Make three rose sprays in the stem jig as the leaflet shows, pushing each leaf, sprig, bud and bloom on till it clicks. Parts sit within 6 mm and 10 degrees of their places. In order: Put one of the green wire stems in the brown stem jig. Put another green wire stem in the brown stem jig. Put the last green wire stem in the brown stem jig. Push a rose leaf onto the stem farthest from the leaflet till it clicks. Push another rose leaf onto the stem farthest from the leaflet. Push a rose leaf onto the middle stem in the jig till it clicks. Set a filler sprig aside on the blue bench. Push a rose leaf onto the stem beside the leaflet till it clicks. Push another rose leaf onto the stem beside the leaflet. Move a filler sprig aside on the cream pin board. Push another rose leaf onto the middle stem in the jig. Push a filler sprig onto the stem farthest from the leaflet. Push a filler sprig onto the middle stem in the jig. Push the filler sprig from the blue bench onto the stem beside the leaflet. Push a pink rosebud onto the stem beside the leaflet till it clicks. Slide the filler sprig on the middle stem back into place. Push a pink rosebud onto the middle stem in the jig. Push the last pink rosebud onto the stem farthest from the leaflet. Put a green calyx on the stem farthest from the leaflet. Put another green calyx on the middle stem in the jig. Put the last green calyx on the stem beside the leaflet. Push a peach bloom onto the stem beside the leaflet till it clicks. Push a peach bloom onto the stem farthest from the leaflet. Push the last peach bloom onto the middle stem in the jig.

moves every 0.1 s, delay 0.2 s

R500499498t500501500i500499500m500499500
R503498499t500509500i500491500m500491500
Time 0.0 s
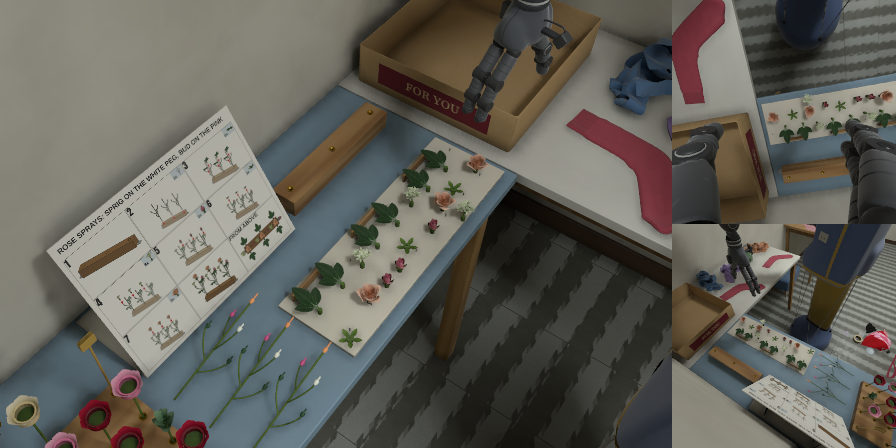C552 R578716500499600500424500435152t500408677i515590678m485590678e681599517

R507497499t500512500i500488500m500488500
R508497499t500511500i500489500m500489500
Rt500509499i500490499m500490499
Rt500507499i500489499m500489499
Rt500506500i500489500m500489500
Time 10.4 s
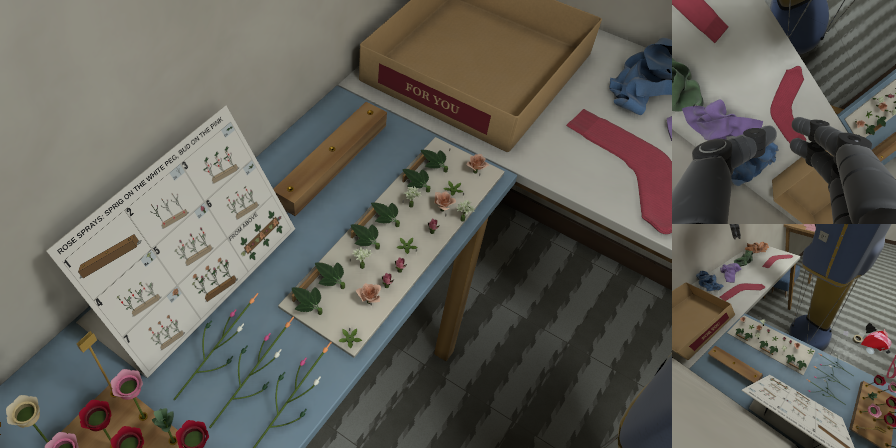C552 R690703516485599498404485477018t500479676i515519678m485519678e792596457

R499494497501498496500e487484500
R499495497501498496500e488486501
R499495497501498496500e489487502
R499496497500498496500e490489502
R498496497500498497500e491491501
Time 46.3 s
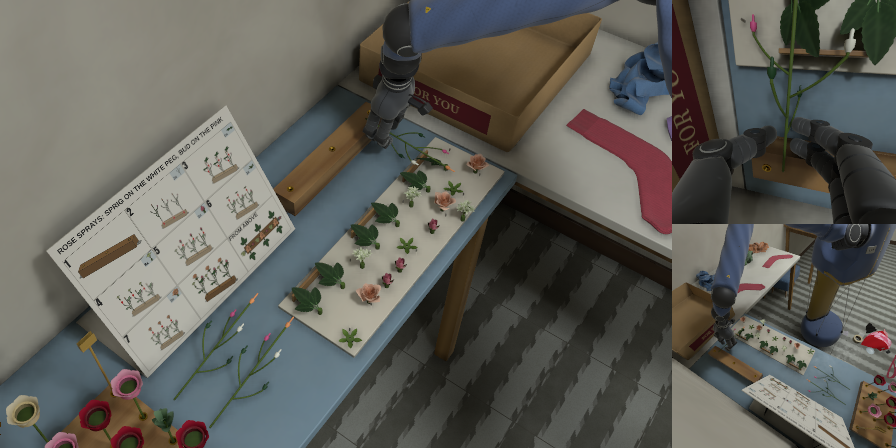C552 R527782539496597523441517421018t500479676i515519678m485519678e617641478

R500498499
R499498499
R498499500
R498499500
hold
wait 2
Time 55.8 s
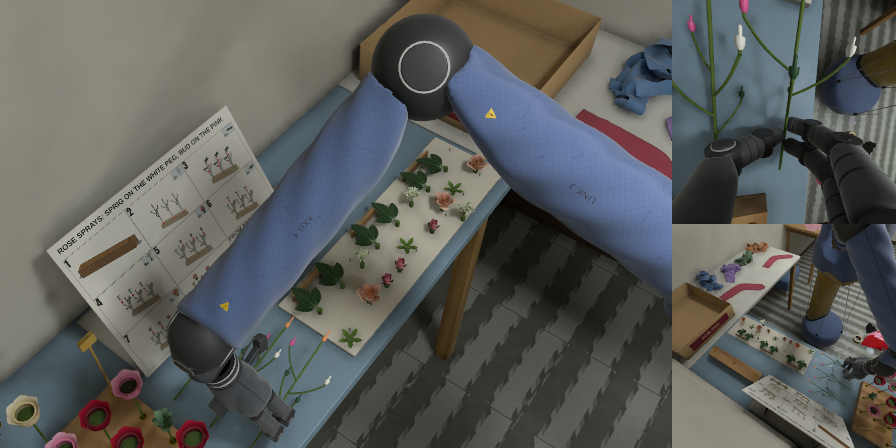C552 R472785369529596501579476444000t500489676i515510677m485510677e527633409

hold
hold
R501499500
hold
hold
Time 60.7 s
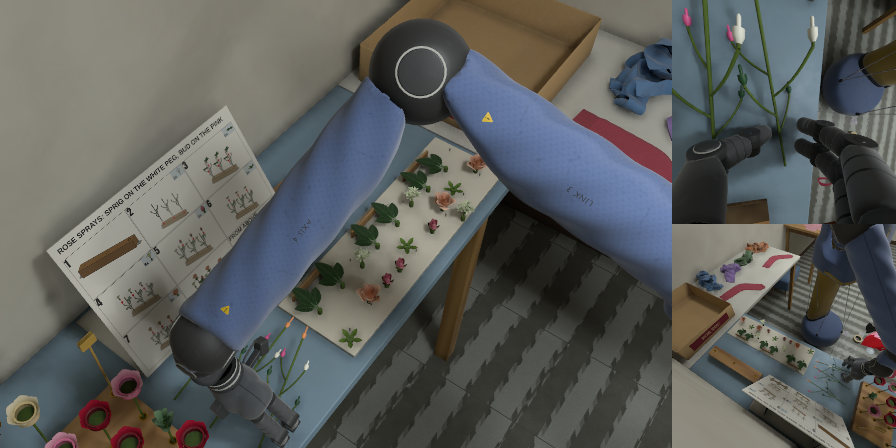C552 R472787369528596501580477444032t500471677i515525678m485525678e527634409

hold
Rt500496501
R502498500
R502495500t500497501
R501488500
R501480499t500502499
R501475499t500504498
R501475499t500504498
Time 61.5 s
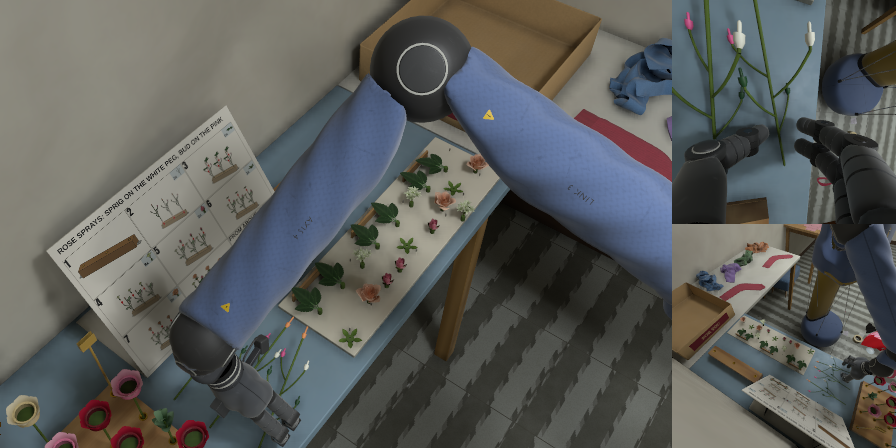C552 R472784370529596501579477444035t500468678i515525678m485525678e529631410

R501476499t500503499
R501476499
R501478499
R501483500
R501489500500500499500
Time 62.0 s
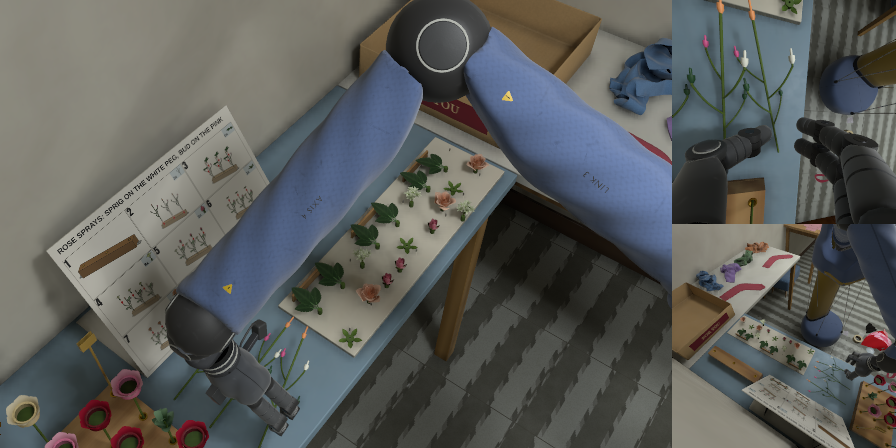C552 R472772369528596501580477444030t500473676i515525678m485525678e533624410

hold
hold
hold
hold
R502498499
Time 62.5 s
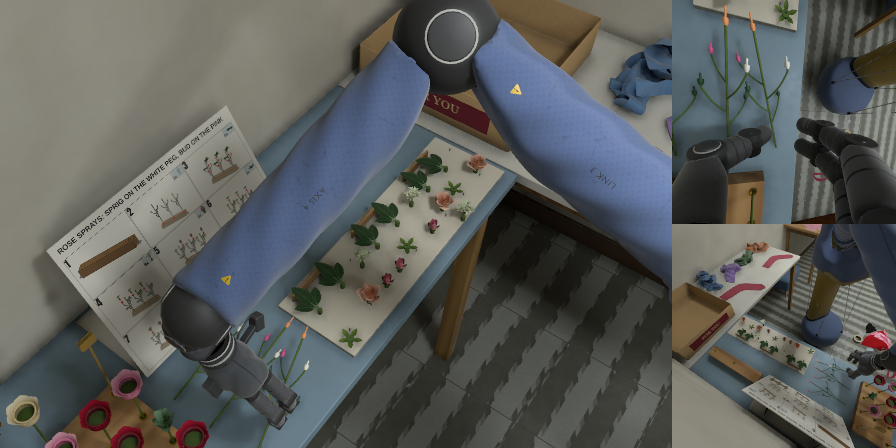C552 R472769370529596501579476444030t500473676i515525678m485525678e533623410

hold
hold
hold
R504498502502498503500t500504500i500495500m500496500
R508497505505497505500
R513494509508495509500t500504500i500495500m500496500
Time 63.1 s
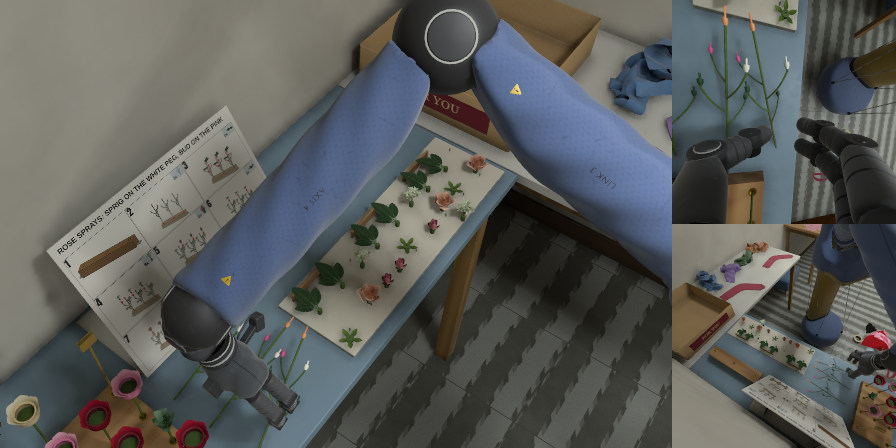C552 R473769370529596501580477444030t500473676i515525678m485525678e534622410

R516492513511493513500t500501500i500499500m500499500e515486509
R519491514512492515500t500504499i500497499m500497499
R519491515513492515500t500501500i500499500m500499500e516492514
R519491515513492515500t500504499i500496499m500497499e515499519
R519492515512492516500t500500501i500500501m500500501e514498516
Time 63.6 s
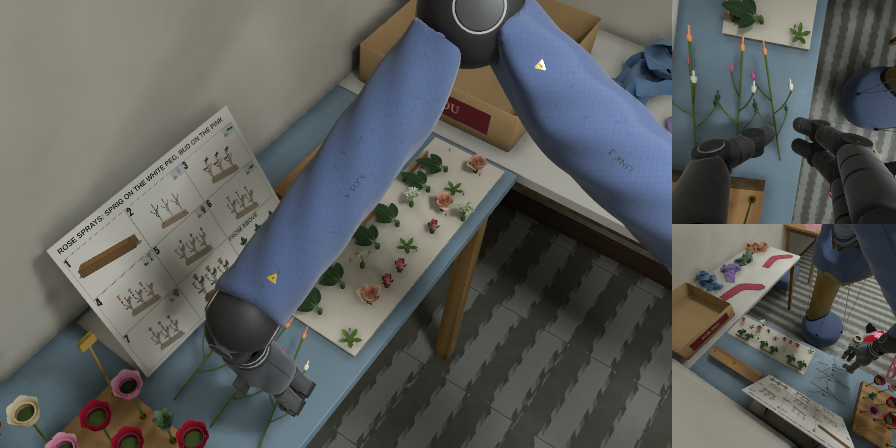C552 R479766376507598519588503452019t500478676i515520678m485520677e542615416

R518493516512492516500t500502500i500498500m500499500e511494508
R519496515512491516500t500499501i500501501m500500501
R520500515512491517500i500501500
R520504517511492517500
R519509517510492517500
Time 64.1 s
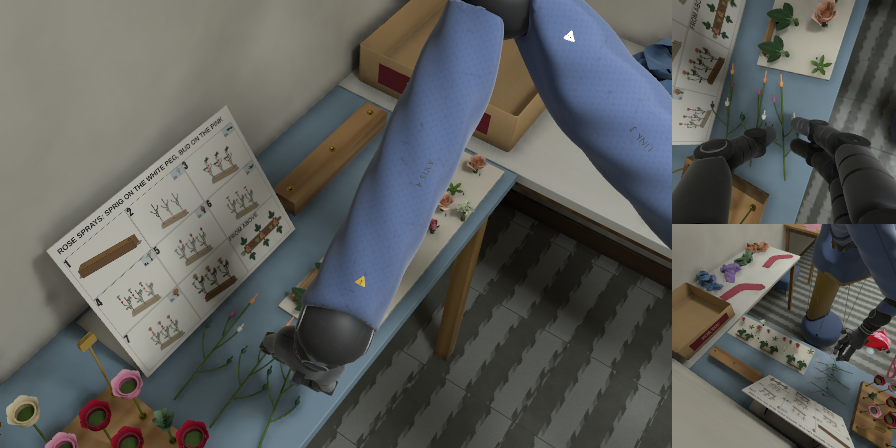C552 R488764386471588538587541472017t500479677i515519678m485519678e549612421

R516511514509493516500
R512510509507494513500
R508507505505496509500
hold
hold
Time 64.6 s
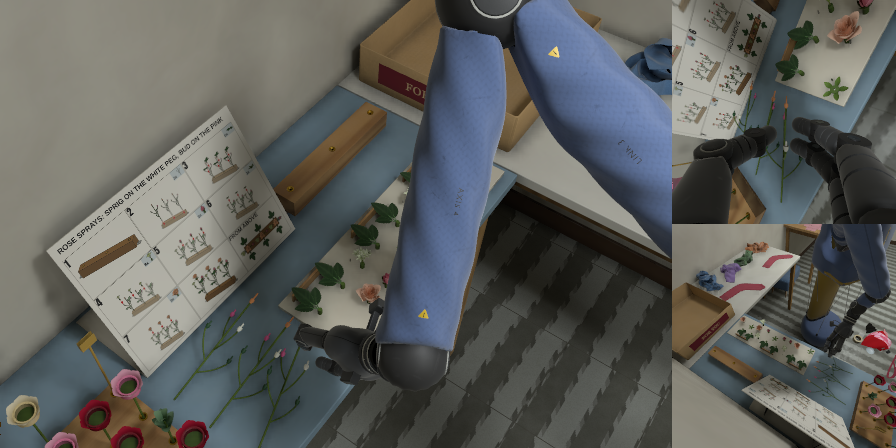C552 R494768393447573544576563487018t500479677i515520678m485519678e542615415

hold
hold
hold
hold
hold
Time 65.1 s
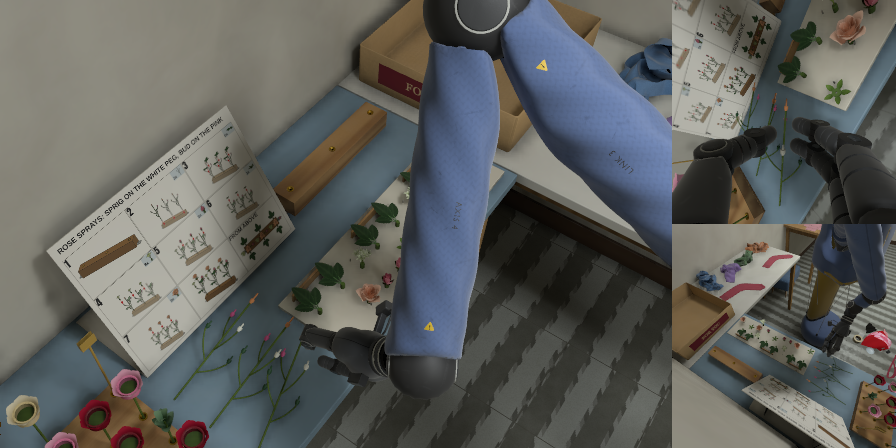C552 R494769394445571544575565488018t500479677i515520678m485519678e541615414

R498504503
R493511507
R487519511
R484522513501500501500
R486519512
R491513509
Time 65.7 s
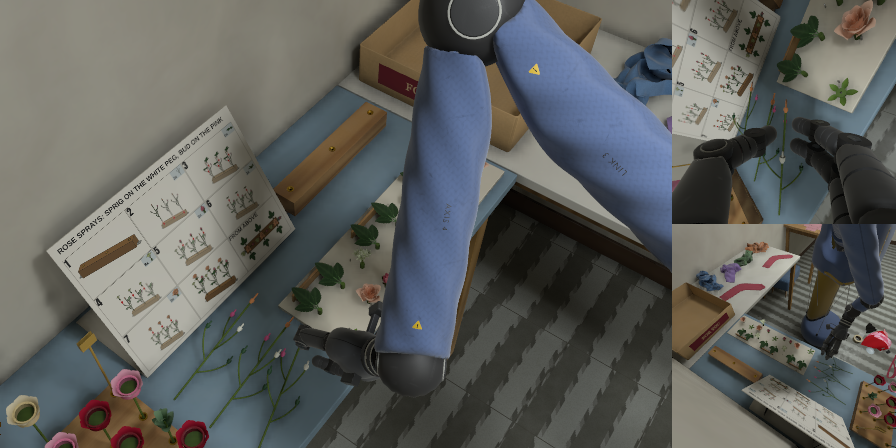C552 R490775397445571545575565488018t500479677i515520678m485519678e538622418

R495507505
R498504503
R499501501
hold
hold
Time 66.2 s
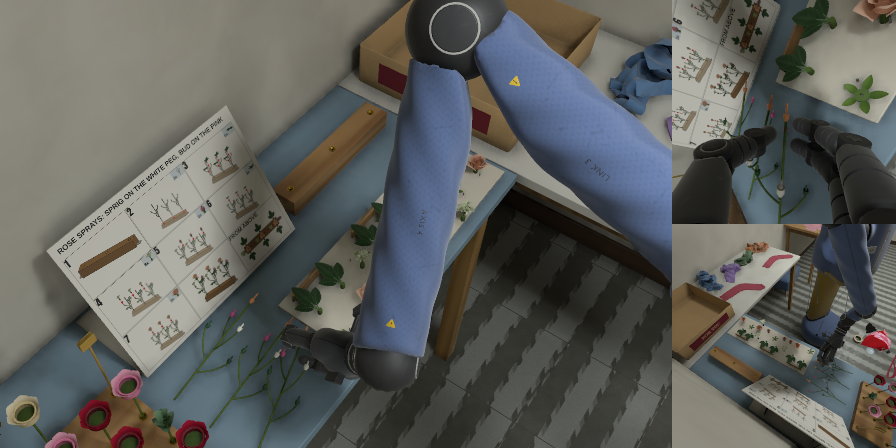C552 R485781401445570545575566489018t500479677i515520678m485519678e537627420

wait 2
Rt500505500i500495500m500495500
hold
Rt500506500i500495500m500495500
Rt500505500i500495500m500494500
Rt500505500i500495500m500495500
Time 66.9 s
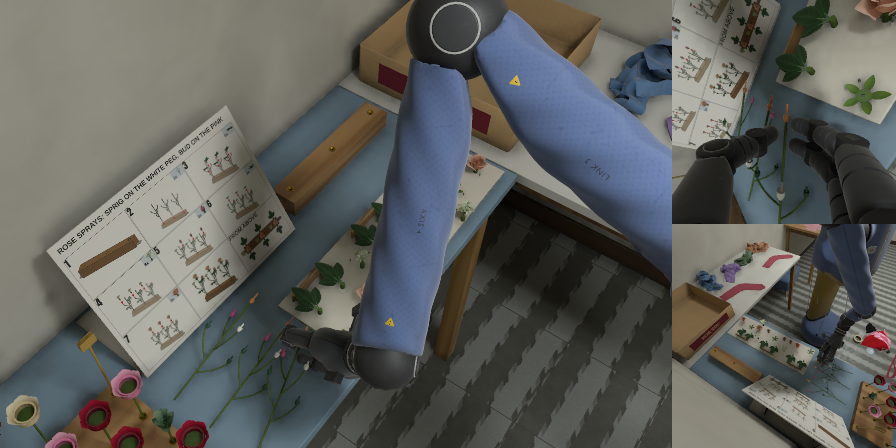C552 R485781401445570545574566489010t500483677i515516678m485515678e538627421

Rt500505500i500495500m500494500
Rt500505500i500495500m500498500
Rt500502499i500499499m500498499
Rt500505497i500497498m500496498
Rt500507496i500495497m500493497
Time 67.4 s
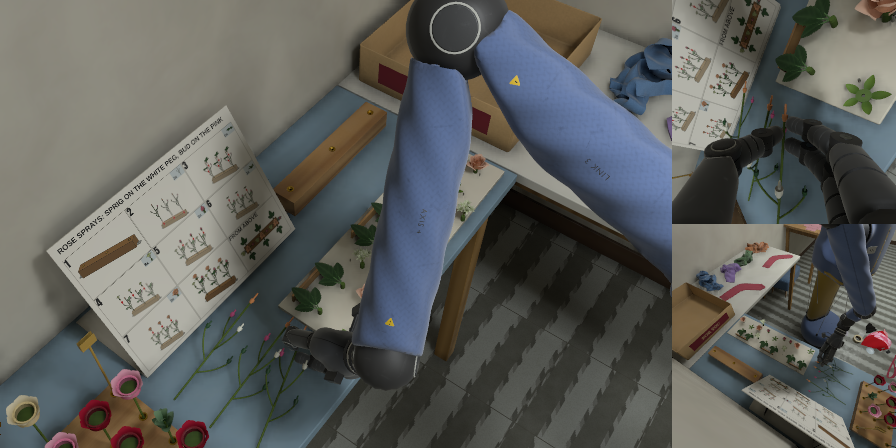C552 R485781401445570545574566489001t500488678i515511679m485511679e538627421

hold
hold
R502498499i500495498
R503497498
R504494497
R506490495
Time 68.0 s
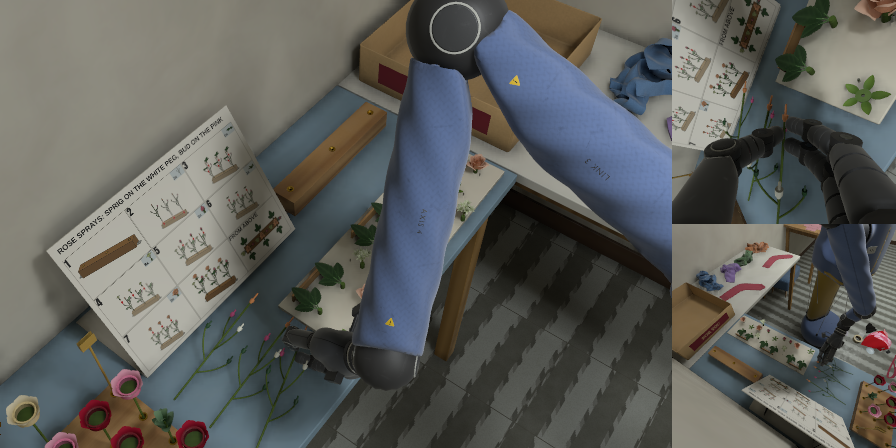C552 R485781401445570545575566489000t500489676i515511678m485511678e538627420

R509486494
R511482491
R513480490
R513479490500500500500
R511482491
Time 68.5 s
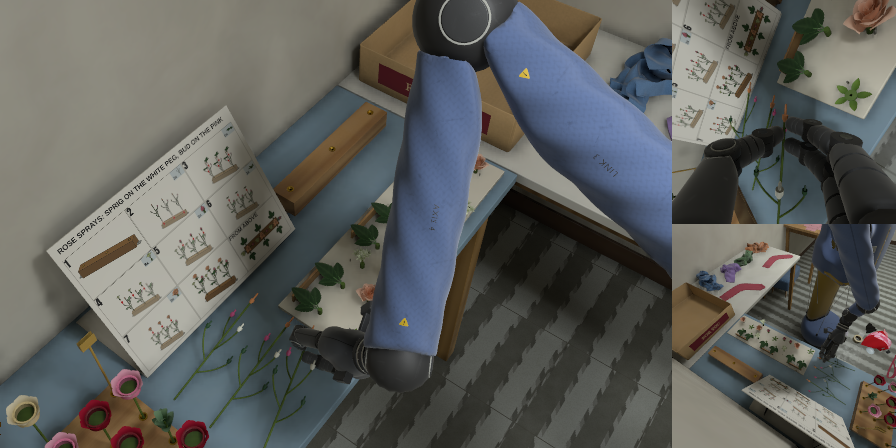C552 R490774398445570545574566489000t500489676i515511678m485511678e540621418

R508487494
R505492496
hold
hold
hold
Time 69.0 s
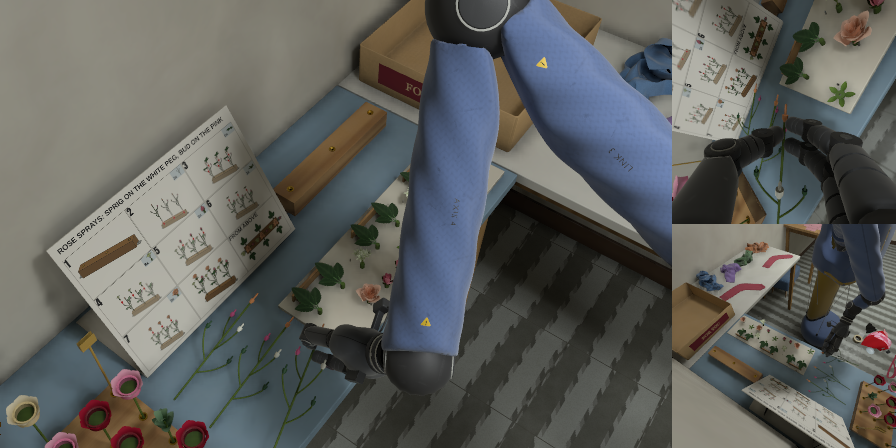C552 R493769395445570544575566489000t500489676i515511678m485511678e541616416

hold
hold
R504495507
R506491515
R509488525e531495534
R510486530e537492535
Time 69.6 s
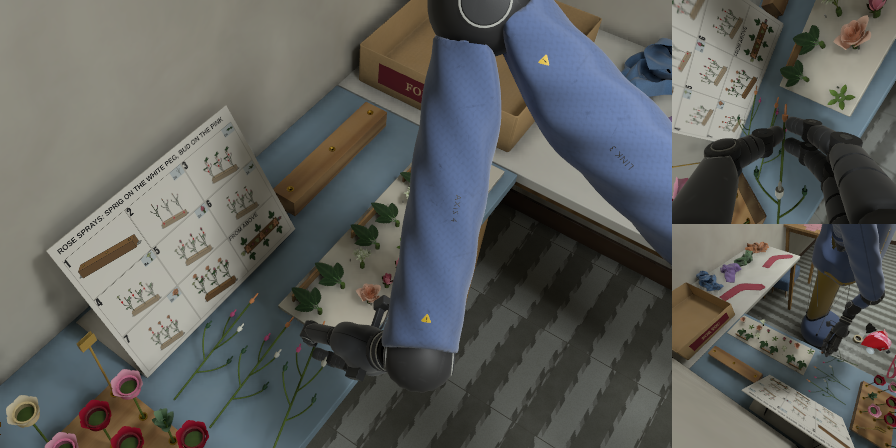C552 R494767398445571545575566489000t500489676i515511678m485511678e545616421

R510484531e543495541
R510485529e544501542
R509487528e543503539
R509487528e542502534
R509487528501500500500
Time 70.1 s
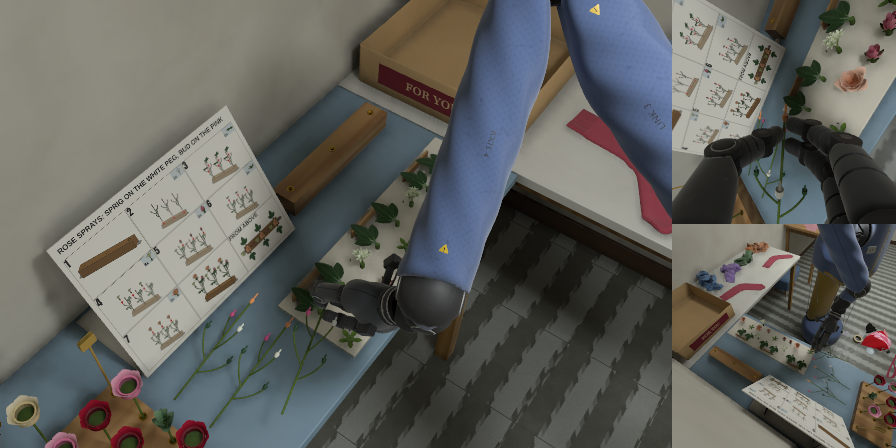C552 R498761414445571544575566489000t500489676i515511678m485511678e566613440

R510485528501500499500
R510485529501500499500
R511483535504499497500
R512481541507497495500
R513479544510496493500e535482501
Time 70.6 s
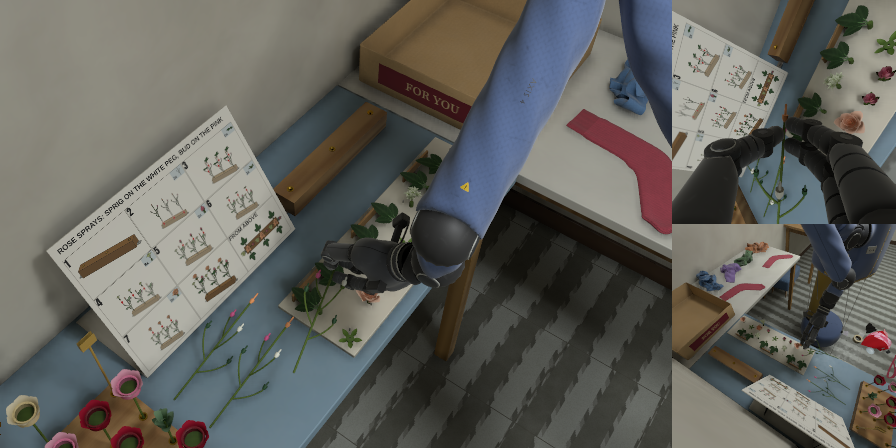C552 R503753433446571546577563493000t500489676i515511678m485511678e589609452

R514479546512496492500e527481496
R514480545514495491500e520483494
R513481544515495492500e517486496
R513481545515495493500e516489496
R514482546515495493500e515490497
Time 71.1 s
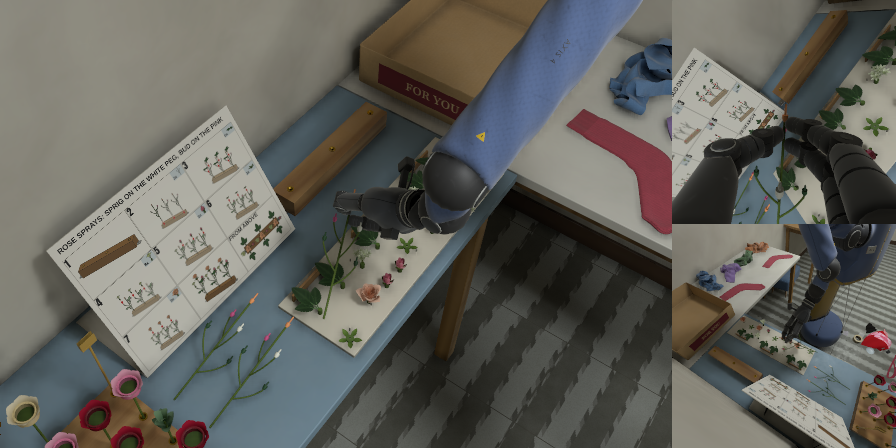C552 R508744455450566556584553512000t500489676i515511678m485511678e604599450

R515482545516495494500e513493498
R515484545516495494500e512496500
R515485546517495495500e513498502
R515485547517494496500e515500504
R515487547517494497500e516502506
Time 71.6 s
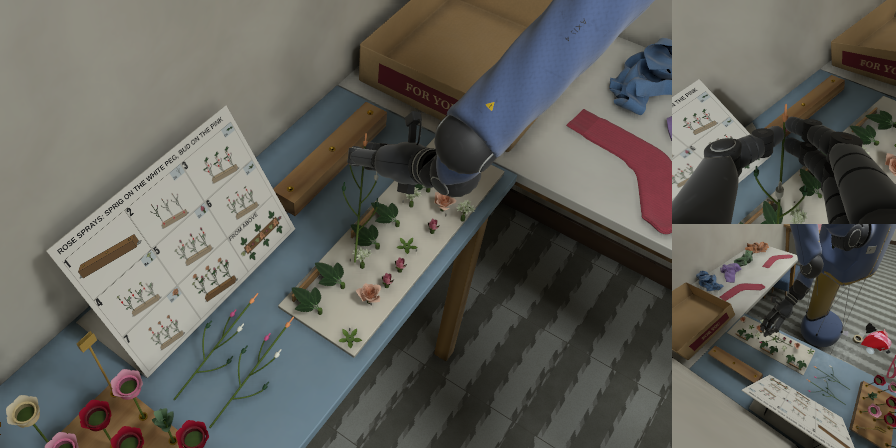C552 R514736481451554569587537533000t500489676i515511678m485511678e612594449

R515487548518494498500e516504508
R515490545517494499500e513505508
R514491543516495499500e513507510
R513492540514495500500e520514516
R512494538512495501500e523520521
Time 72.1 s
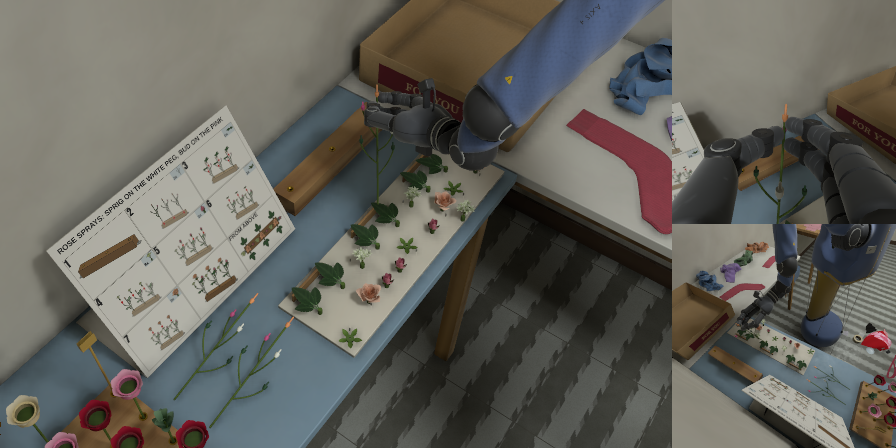C552 R521730508445532577583519552000t500489676i515511678m485511678e620595451

R512495537511496502500e517522521
R511496534511496502500m500493497e501521517
R510498530511495502500e478517510
R508497528511495502500
R507498528511496502500
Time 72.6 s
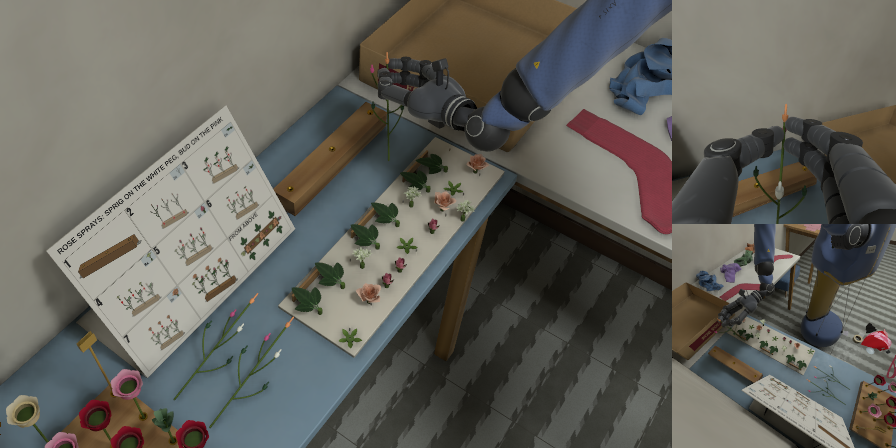C552 R527729527439516578579510560000t500489676i515511678m485510678e625603458

R508500530512496503500
R510501531512495504500
R509502528511496504500
R507501522509497504500
R505500512506498503500
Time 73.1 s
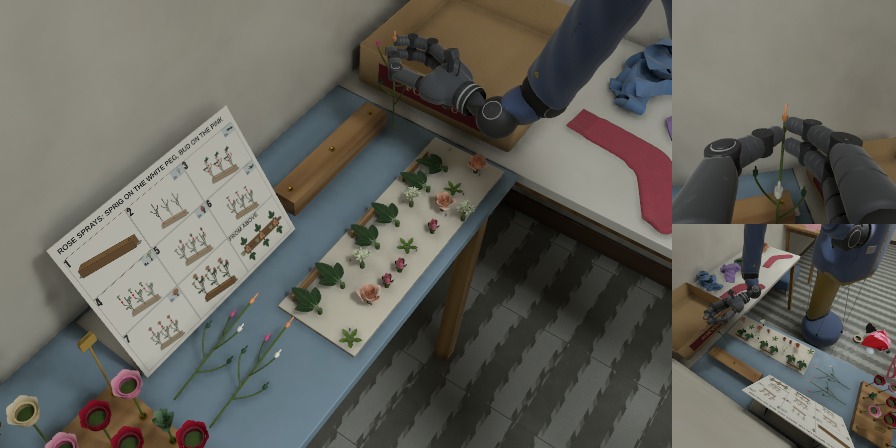C552 R530729542434501575575502566000t500489676i515511678m485510678e604615462

hold
R500499499
hold
hold
hold
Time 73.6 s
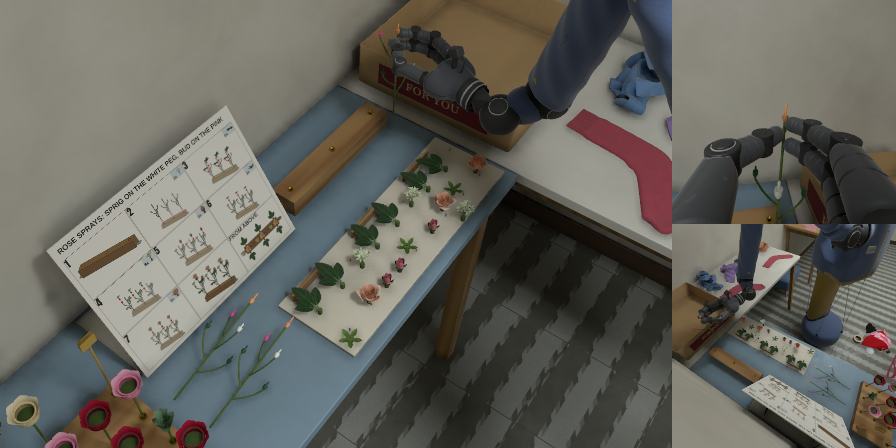C552 R531729545433495574574500567000t500489676i515511678m485510678e601621465

hold
hold
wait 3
R500499498
hold
hold
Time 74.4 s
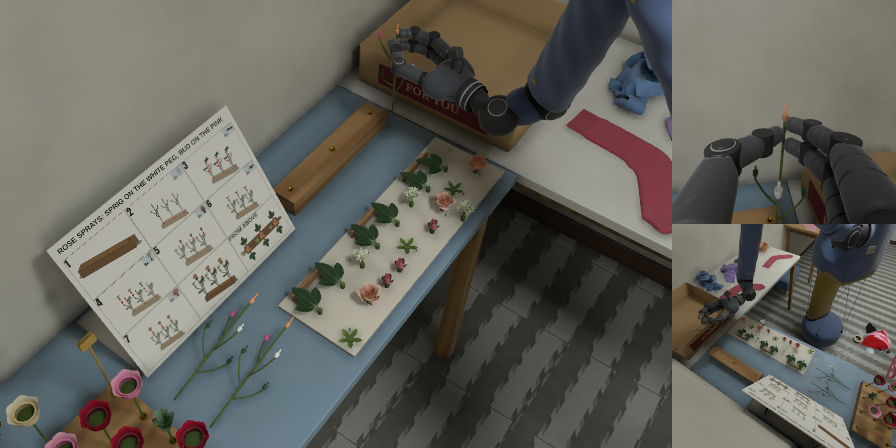C552 R531729545433495574574500567000t500489676i515511678m485510678e601622465

hold
R499499500
R496501502
R492503504501500500500
R488505506
R486505508501500501500
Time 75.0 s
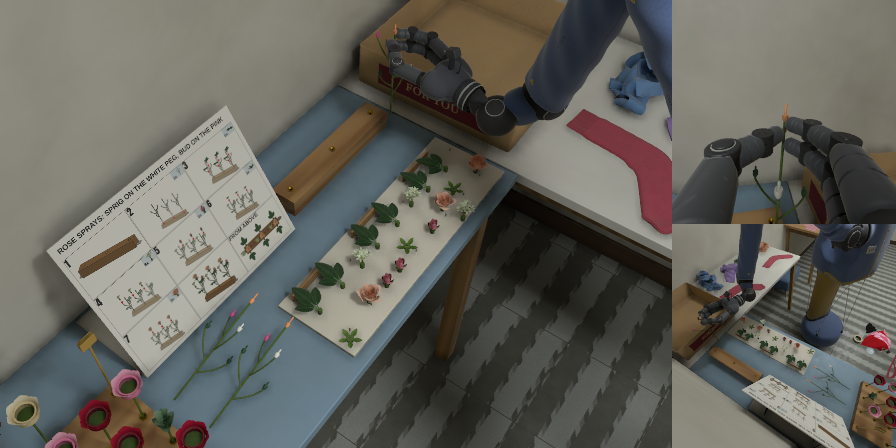C552 R528730546433495574574500567000t500489676i515511678m485510678e601623466

R487504507e503515509
R490503505
R494501502501500500500
R498499500
hold
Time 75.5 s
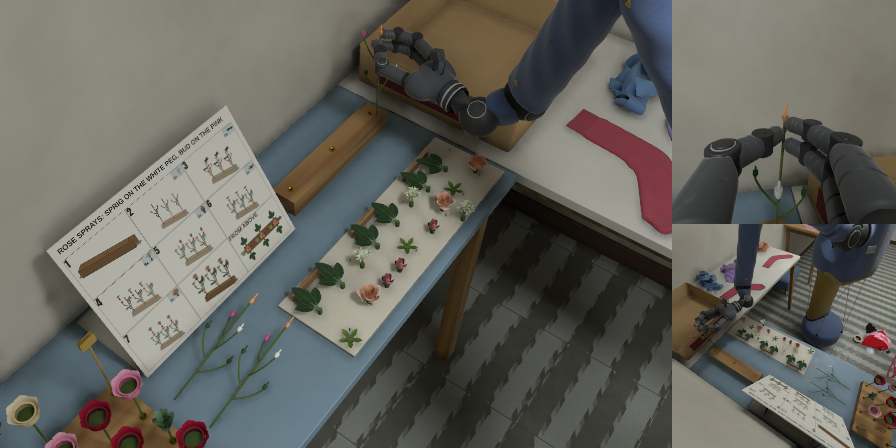C552 R522733550433493574574500567000t500489676i515511678m485510678e601627468

hold
hold
hold
R500499501
R499499502
R497500504
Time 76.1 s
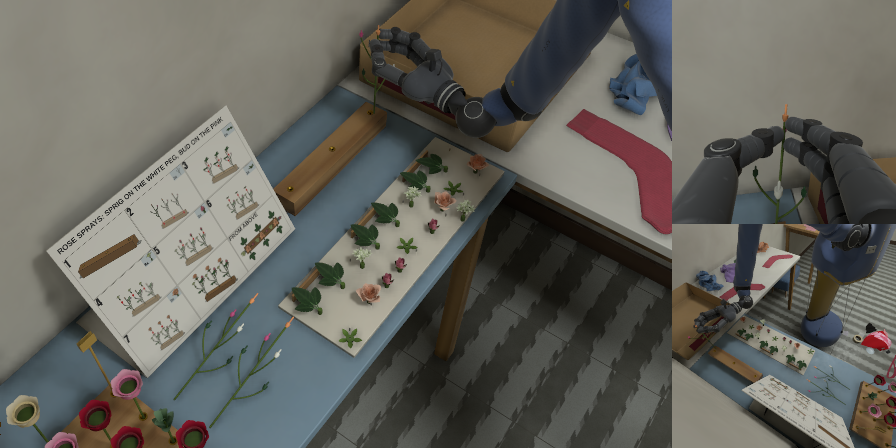C552 R521733550433493574574499567000t500489676i515511678m485510678e601628469

R497500505499500500500
R498501504
R499502502
R500503500
R501504499
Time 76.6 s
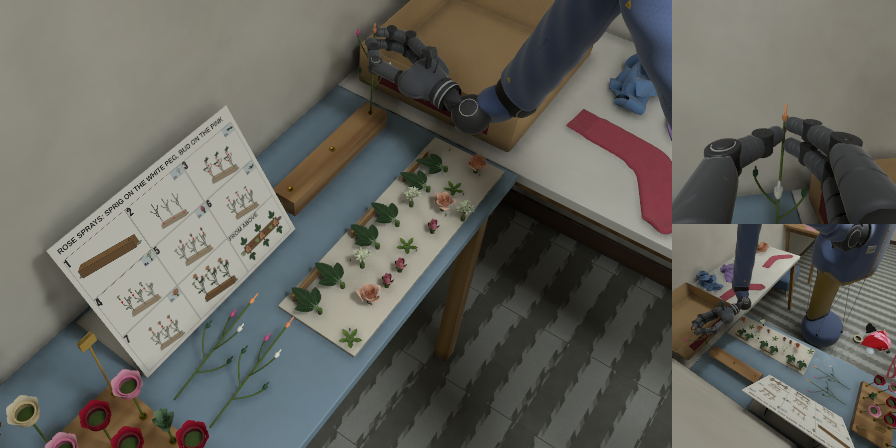C552 R519734553433493574574500567000t500489676i515511678m485510678e601628469

hold
R501502499
R501500499
hold
hold
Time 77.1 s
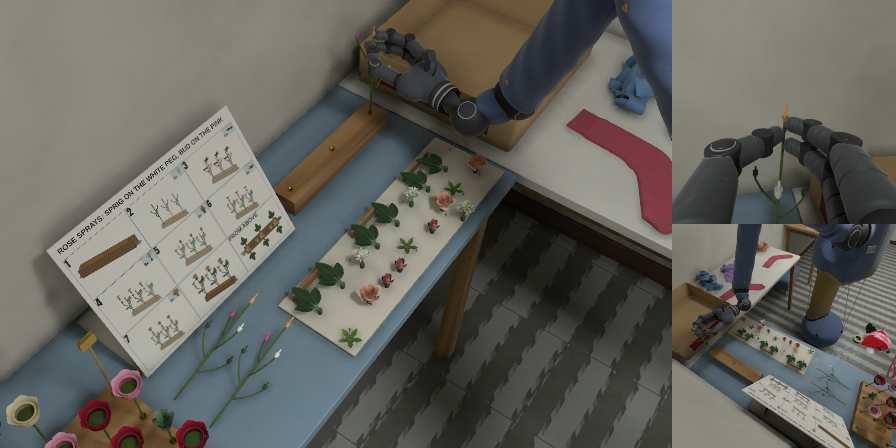C552 R519736553433493574574500567000t500489676i515511678m485510678e601630470

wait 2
R501500499
R501503499
R502507499
R502510499
R501512498
R501513498
